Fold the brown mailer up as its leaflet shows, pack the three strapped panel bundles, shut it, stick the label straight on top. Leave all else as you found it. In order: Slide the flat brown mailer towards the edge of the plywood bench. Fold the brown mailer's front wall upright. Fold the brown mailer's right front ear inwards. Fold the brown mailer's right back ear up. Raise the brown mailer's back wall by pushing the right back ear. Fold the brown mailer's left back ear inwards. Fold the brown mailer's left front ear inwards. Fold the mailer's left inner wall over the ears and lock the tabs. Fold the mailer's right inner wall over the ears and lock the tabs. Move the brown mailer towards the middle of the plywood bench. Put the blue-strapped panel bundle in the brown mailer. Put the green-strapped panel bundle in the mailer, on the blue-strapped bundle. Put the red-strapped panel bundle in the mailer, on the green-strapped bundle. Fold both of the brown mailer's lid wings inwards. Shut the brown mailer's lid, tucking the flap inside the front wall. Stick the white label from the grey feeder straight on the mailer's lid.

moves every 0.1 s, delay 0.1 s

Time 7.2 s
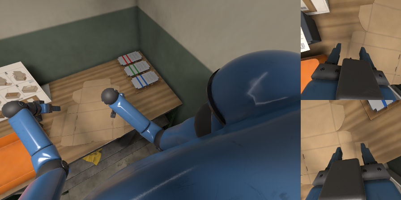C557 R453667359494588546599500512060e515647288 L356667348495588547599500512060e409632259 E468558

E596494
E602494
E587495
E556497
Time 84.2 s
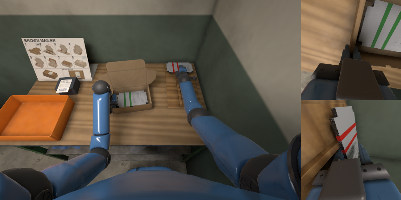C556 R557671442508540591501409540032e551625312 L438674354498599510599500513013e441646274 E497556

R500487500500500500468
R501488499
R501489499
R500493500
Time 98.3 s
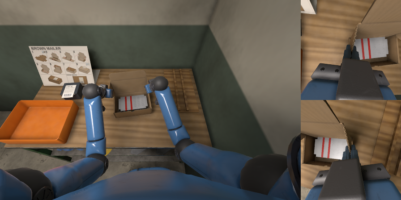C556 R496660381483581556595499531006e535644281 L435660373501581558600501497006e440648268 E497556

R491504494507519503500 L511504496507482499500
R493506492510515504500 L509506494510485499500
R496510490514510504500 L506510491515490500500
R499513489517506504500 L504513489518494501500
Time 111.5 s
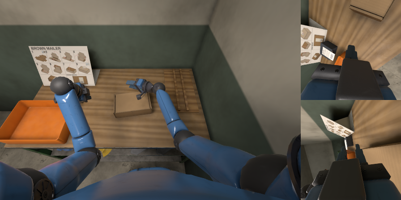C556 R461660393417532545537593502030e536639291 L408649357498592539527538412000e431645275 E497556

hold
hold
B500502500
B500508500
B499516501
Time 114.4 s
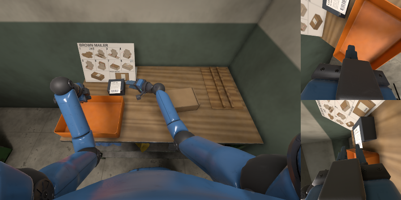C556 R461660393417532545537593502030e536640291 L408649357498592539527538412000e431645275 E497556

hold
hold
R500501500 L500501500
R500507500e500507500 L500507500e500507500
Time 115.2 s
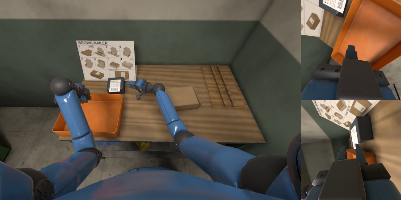C556 R461661393417532545537593502030e536641291 L408650357498592539527538412000e431646275 E497556

R500520499e500520500 L500520499e500520500
R500512499e500519500 L500512499e499518504
hold
R500500500
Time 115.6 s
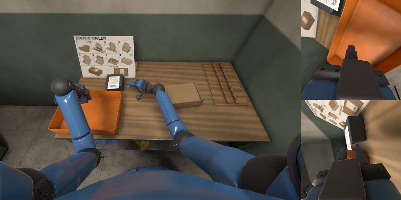C556 R460660393417532545537593502030e536640290 L408649357498592539527538412000e431645275 E497556

hold
hold
hold
R488504498
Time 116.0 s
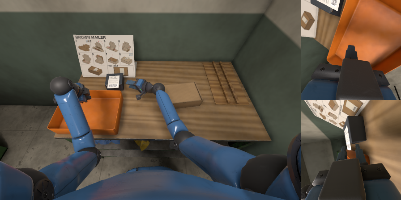C556 R460660393417532545537593502030e535639291 L408649357498592539527538412000e431645275 E497556

R476509496
R472511496
R473511497
R472507498 L500500500
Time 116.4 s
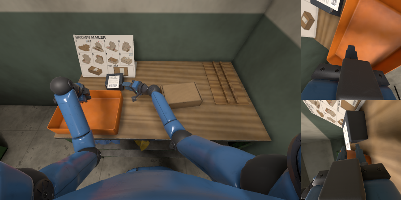C556 R451664392417532545537593502030e531638292 L408649357498592539527538412000e431645275 E497556

R473503499
R478501499
R484500498
R491499499
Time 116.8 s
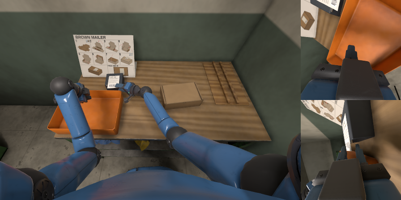C556 R440665391417532545537593502030e526635294 L408649357498592539527538412000e431645275 E497556

hold
hold
R501500500500500500470
hold
hold
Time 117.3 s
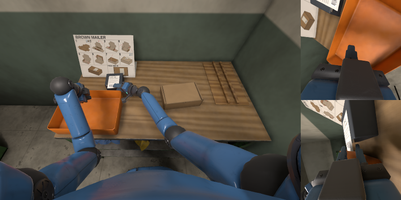C556 R439665391417532545537593502030e525634295 L408649357498592539527538412000e431645275 E497556

hold
hold
hold
R501501500
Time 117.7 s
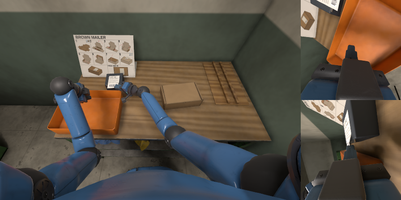C556 R438664391417532546537593503000e525634295 L408649357498592539527538412000e431645276 E497556

R500492501
R500481503
R501473503
R503473501
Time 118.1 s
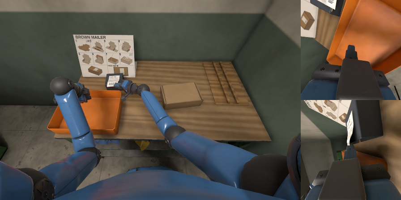C556 R439658392417532545537593502000e525634295 L408649357498592539527538412000e431645275 E497556

R506474499
R507477497
R505487497
R501496499
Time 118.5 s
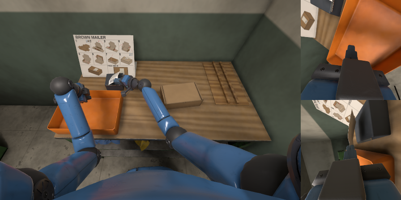C556 R441649391417532546537593502000e527636294 L408649357498592539527538412000e431645275 E497556

hold
hold
R527498495500499500500
R554497490500498501500
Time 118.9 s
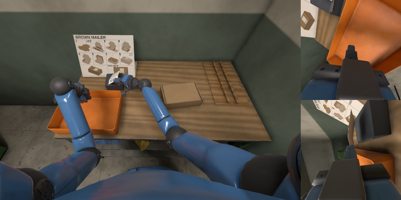C556 R446648390417532545537593502000e529637292 L409649357498592539528538412000e431645275 E497556

R565498488500498502500
R565497488500498502500
R564496488500498501500
R562496488500498501500
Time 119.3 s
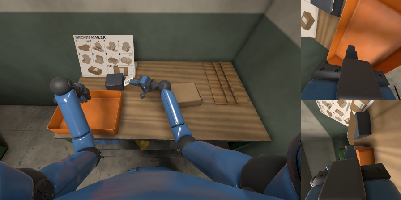C556 R473647385415531543535594503000e541644284 L408649357498592539527538412000e430645275 E497556

R562497489500498501500
R563497489500498501500 L504500501500501500500
R564498488499498502500 L527499506502504501500
R564499488 L550499512504508501500
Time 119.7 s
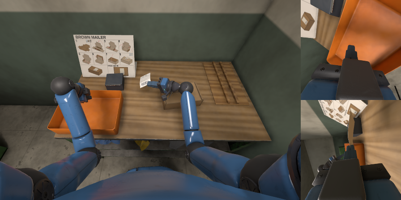C556 R501646380413529540533594504000e551646278 L413649358499592540525539411000e433645275 E497556

R565499488500498501500 L561499514505510501500
R564501488500498501500 L562499514505511501500
R563504488500498502500 L562499514505511501500
R562505488 L561499514505511500500
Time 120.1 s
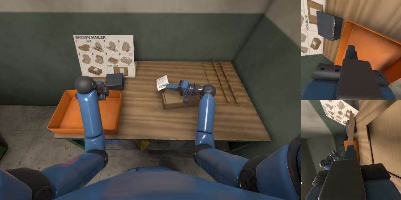C556 R528646374412527538531595505000e558646277 L440649364504589546510546412000e441646274 E497556

R563507488500499501500 L561499515505511500500
R561508488 L561498515505510501500
R550508489 L562498514506511501500
R535506492 L562499514506511500500
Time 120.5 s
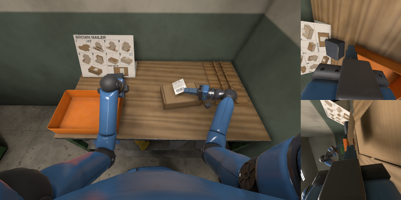C556 R553650369411526538530595505000e567645278 L467648370510585552495552415000e448645276 E497556

R519503496 L561499515505511500500
L560499515505511500500
L560498515505510500500
L561499514505510501500
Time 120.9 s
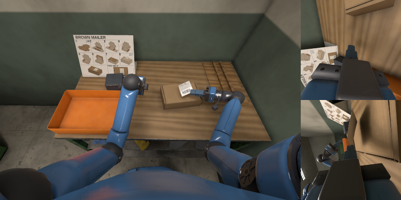C556 R558650368411526538530595505000e569644279 L494648377518581555482558421000e458642281 E497556

L562498514505511501500
L560498514505511500500
L548498512505509500500
L533499508503506500500
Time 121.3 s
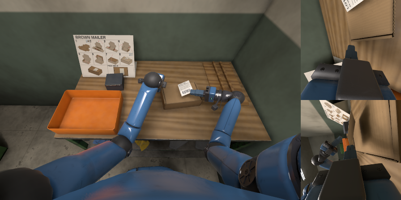C556 R558651368411526538530595505000e568644278 L519648382526577558469563429000e467637286 E497556

L517499505502503500500
hold
hold
hold
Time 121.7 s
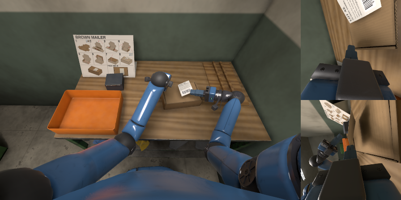C556 R558650368411526538530595505000e569644279 L524647383527577558467564431000e469635287 E497556

L500500500
hold
R500506500 L509502503498500501500
R501516501 L525505509495500502500
R501520501 L536508513493500503500
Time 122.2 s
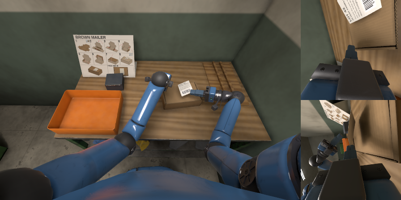C556 R558652368411526537530595505000e569644279 L527648384527578557467563429000e473632291 E497556

R502514501 L538510513493500503500
R501509500 L535515511492500504500
R500506500 L530521507492500504500
R499504499 L523522503492500503500
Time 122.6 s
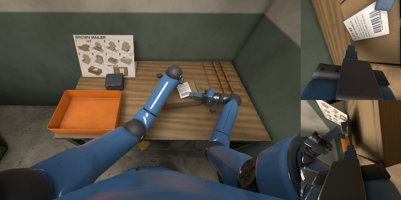C556 R559658369411526538530595505000e568644278 L542654390522586547463552423000e484618300 E497556

L517520501493500503500
L510515501496500502500
R500500500 L504511500
L500508499
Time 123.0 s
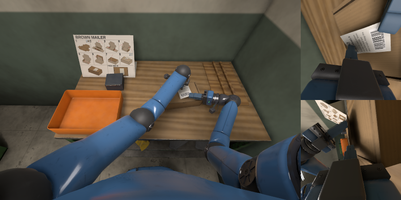C556 R559659369411526538530595505000e569644278 L549662390518590540462544419000e489610304 E497556

L499506499
R499499500500499500514 L499506500
L499505500499500500500
hold
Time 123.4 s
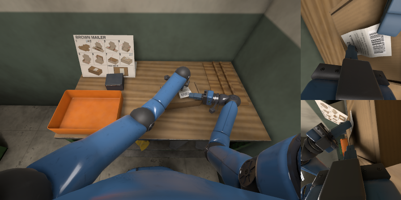C556 R559659369411526538530595505000e569644279 L549664391519589540462545419000e489610304 E497556

hold
hold
hold
R508498497
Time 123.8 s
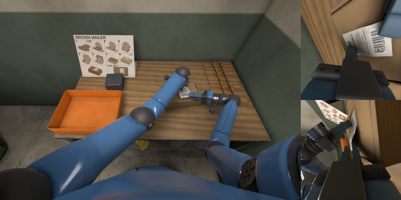C556 R559659369411526537530595505014e569644279 L549664391519590540462544419000e489610304 E497556

R524493491
R532487487500503500500
R527482486500507500500
R519476484499511500500 L502504496
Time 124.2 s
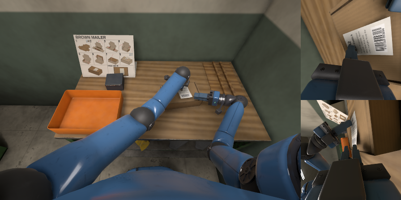C556 R569655364412526540531595504014e572644276 L549664391519590540462544419000e489610304 E497556

R514467482499514500500 L506504489
R509465485500512500540 L510504482
R504468493501506500540 L512505478
R501477498501501501540 L512505477
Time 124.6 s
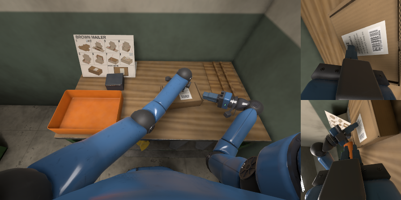C556 R574641357421527555532595498014e569647269 L552664386518589541462545419000e491613300 E497556

R501489500500500501540 L510505478
R500498501500500500540 L507505478
R500500501500500500540 L505505477
R500500500500500500540 L505505475
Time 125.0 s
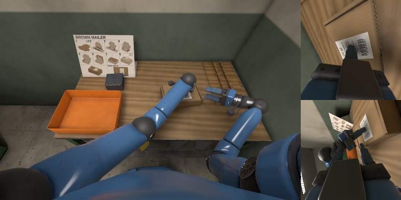C556 R574637357421527555531595498054e569647269 L555664378519589541462545419000e490619294 E497556

L504505475
L500495479501500499500
L493477484505500497500
L485463492508500496540
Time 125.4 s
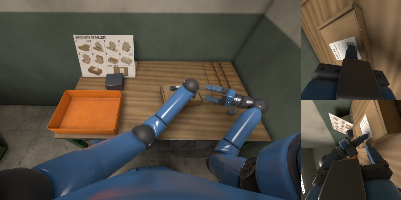C556 R574637358421527555531595498094e569647269 L555662369520588543462547420000e487626288 E497556

L476464495507500496540
L466470498507500496540
L458474500507500496540
L454475500508500497540
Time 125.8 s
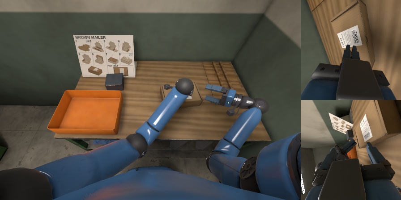C556 R574637358421527555531595498094e569647269 L543648367525581553465558426022e478634283 E497556

L452475501508500497540
L462481500506500497540
L482491500503500499536
hold
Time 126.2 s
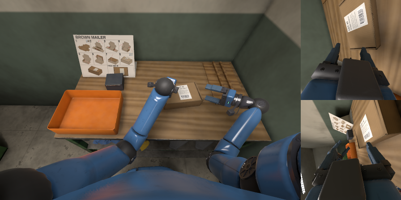C556 R574637358421527555531595498094e569647269 L526639368529574560468567433080e469640279 E497556

hold
L500500500
hold
hold
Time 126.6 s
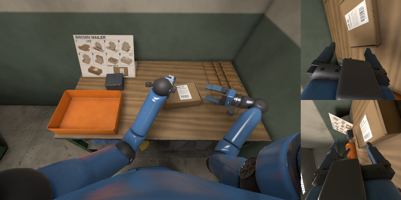C556 R574637358421527555531595498094e569647269 L526639368529574560468567433094e469639279 E497556

L498499500
hold
hold
hold
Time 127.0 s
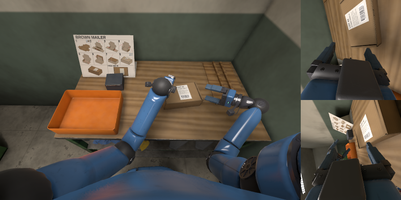C556 R574637358421527555531595498094e569647269 L525638368529574560468567433094e469639279 E497556

hold
hold
hold
hold
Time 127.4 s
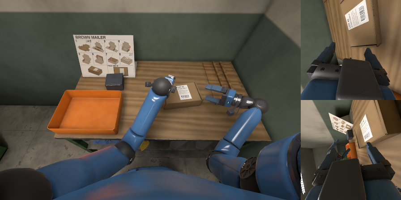C556 R574637358421527555531595498094e569647269 L525638368529574560468567433094e469639279 E497556

hold
hold
hold
hold
